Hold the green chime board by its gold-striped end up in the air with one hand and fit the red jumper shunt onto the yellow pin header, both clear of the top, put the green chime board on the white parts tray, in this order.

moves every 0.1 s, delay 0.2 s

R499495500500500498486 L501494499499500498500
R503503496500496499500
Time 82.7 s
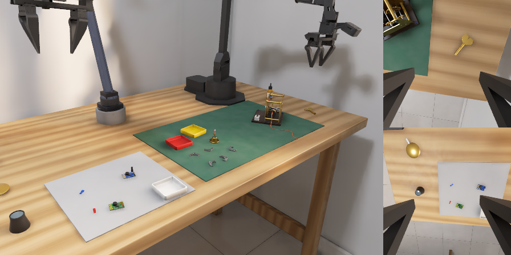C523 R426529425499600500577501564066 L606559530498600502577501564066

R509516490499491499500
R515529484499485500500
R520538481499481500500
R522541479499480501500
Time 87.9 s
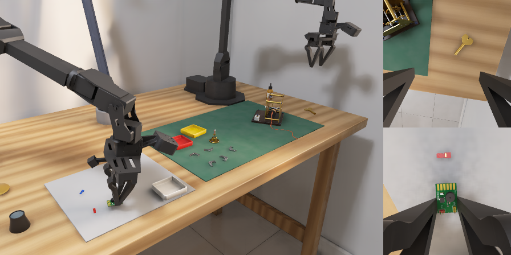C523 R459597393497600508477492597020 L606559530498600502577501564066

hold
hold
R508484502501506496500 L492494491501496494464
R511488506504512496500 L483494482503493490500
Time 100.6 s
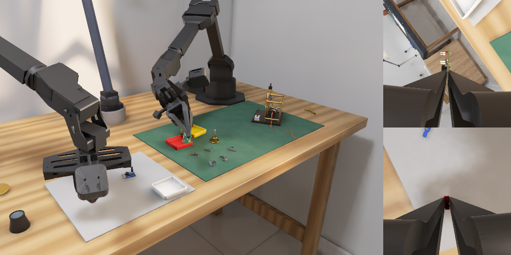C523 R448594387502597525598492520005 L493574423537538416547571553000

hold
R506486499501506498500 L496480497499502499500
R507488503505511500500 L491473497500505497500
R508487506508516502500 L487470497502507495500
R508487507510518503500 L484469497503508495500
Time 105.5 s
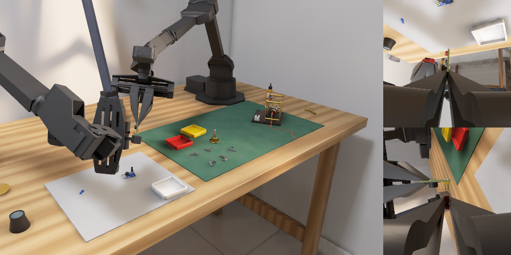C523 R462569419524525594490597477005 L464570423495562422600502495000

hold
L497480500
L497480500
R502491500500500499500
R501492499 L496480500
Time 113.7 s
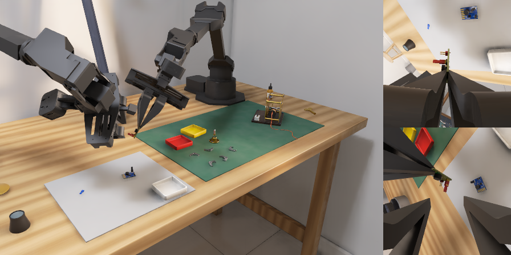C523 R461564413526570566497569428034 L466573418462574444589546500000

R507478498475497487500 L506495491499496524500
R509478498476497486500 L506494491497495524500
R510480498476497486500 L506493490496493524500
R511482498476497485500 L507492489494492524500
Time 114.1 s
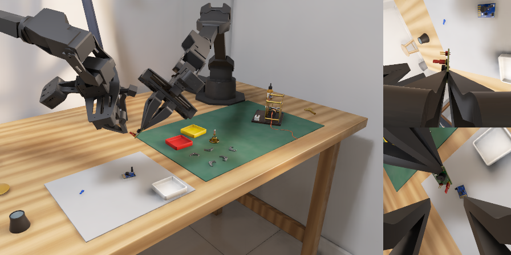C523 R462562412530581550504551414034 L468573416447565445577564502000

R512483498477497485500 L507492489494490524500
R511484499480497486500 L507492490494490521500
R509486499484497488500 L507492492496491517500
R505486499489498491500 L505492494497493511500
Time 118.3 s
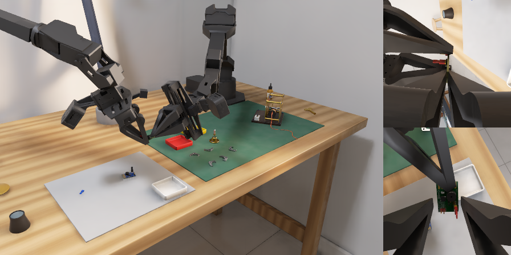C523 R472572410549585519518512402029 L472575412437537432547588504000

hold
L500484499497501499500
R501496500500500499494 L500484499496501498500
L500483499
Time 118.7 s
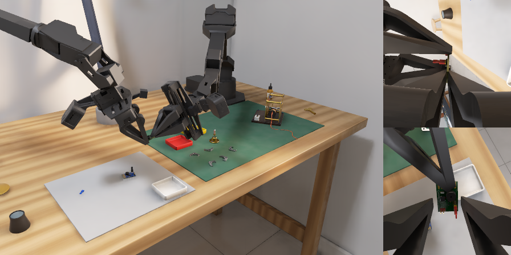C523 R472572410549585519518512402029 L472575412437538432548588504000

R501496500500500499494
R501496500500500499494
hold
hold
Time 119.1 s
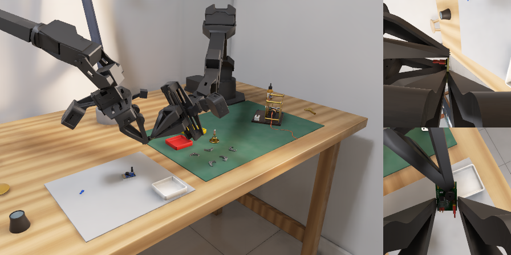C523 R471572410549585519518512402020 L472575412437538432549587503000

R501496500500500499495
hold
hold
L500482498497500500516
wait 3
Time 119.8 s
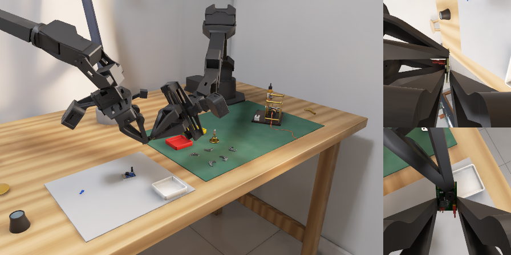C523 R471572410549585519518512402020 L472575412437539433550587504014

L499480498496500501500
hold
hold
hold
L506473505
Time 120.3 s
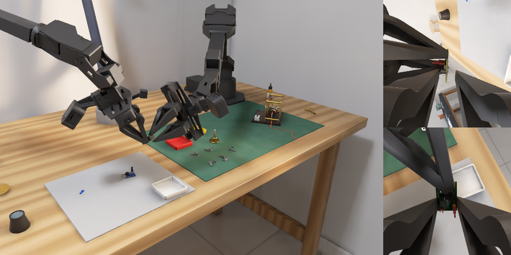C523 R471572410549585519518512402020 L472575412437539433550587504016

R502497499 L514466513496500501500
R505501497500499502500 L525459523495500501500
R508505495499498506500 L536452528
R513509493498497510500 L542455532
R517512492498496513500 L544459534
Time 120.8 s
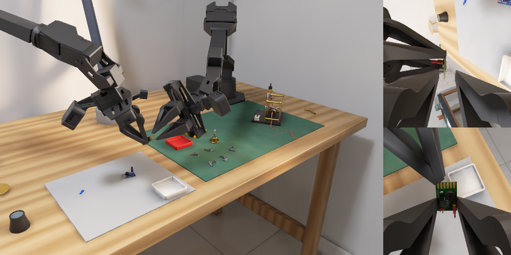C523 R472573410547586520518512402020 L476573417437539433550586503016

R519515493497496515500 L541463533
R520516494496496517500 L538466532
R521517495495497517500 L532470528
R520517496494498517500 L526474523496500500500
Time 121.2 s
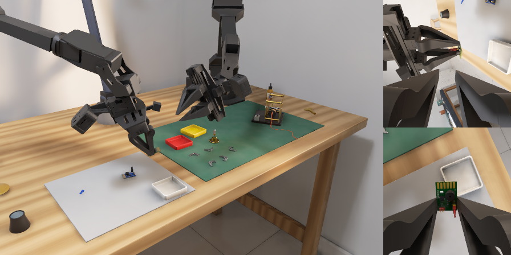C523 R475579408534592520519514403020 L488568426437539432550587503016

R518518496493499514500 L516477516
R515520497494500512500
R511521498496500507500
R507521499 L500481502496501500500
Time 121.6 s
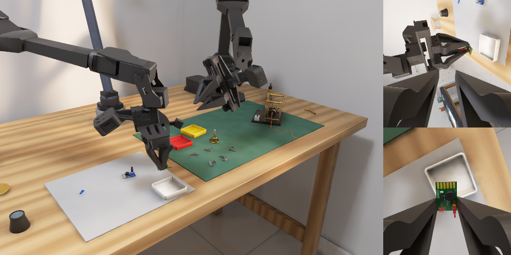C523 R480587406514598515518513402020 L497565434437538432549587503016

R505513499
R504504499
hold
hold
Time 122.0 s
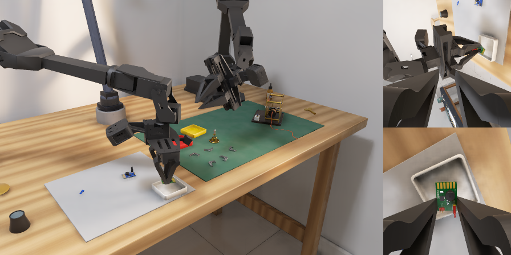C523 R482595406506599512517511402020 L497565435437538433549587503016

R501501501
R501505501
R501507501
R502506501
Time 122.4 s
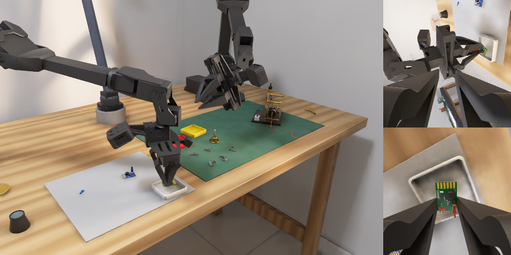C523 R482597406507599512517511402020 L497565435437538433549587503016

R502504500
R502503500
R502501500
hold
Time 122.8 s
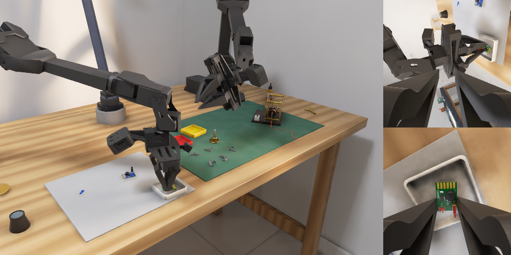C523 R482600406507599512517511402020 L497565435437538433549587503016

hold
R501501500500500500510
hold
hold
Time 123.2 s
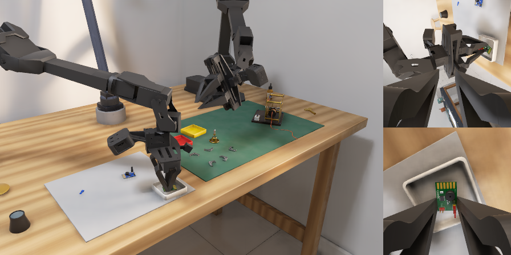C523 R483600406507599512517510402020 L497565435437538433549587503016

hold
R502487501500499499500
R503466498499499496500
R504447497498500495500
R504433497
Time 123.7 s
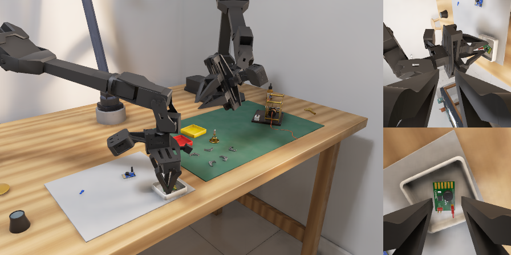C523 R482600405507599512517510402029 L497565435437538433549587503016

R501426498
R494432499499500495500
R491442499
R491449499
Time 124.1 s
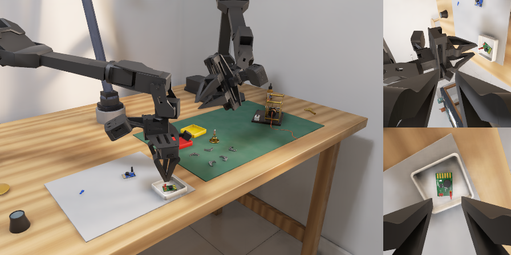C523 R481590405506599511517510402030 L497565435437538433549587503016

R494456498
hold
hold
hold
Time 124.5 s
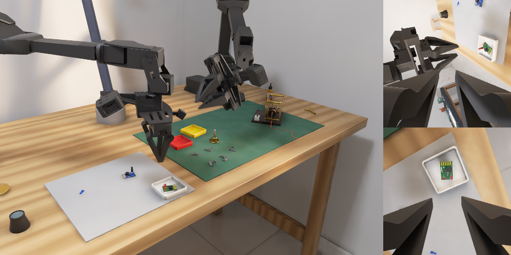C523 R478579405507599511517510402030 L497565435437538433549587503016

hold
hold
hold
hold
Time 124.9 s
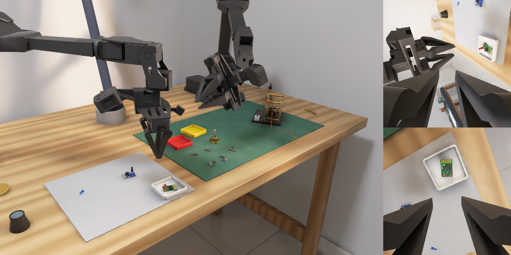C523 R478578405507599511517510402030 L497564435437538433549587503016

hold
hold
hold
hold
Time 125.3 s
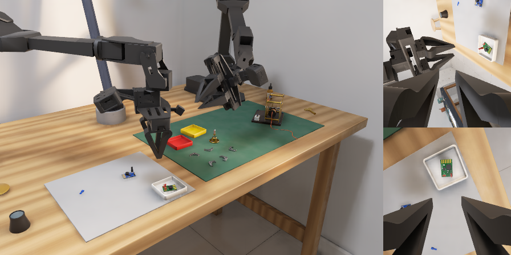C523 R478578405507599511517510402030 L497564435437538433549587503016

done
